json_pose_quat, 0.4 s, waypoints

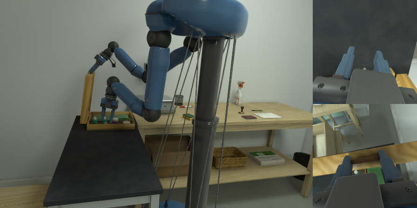R 704 36 385, 49 44 -75, 67 -74 0, 58. L 418 196 133, 10 14 -99, 88 45 15, 42. Base. Camera -426 1112 553, 47 -85 -25, -86 -50 5
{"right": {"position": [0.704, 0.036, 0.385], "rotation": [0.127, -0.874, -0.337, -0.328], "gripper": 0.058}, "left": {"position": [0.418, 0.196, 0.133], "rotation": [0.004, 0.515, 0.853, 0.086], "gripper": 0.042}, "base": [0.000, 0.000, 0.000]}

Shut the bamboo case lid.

{"right": {"position": [0.637, -0.024, 0.364], "rotation": [0.142, -0.859, -0.331, -0.364], "gripper": 0.049}}
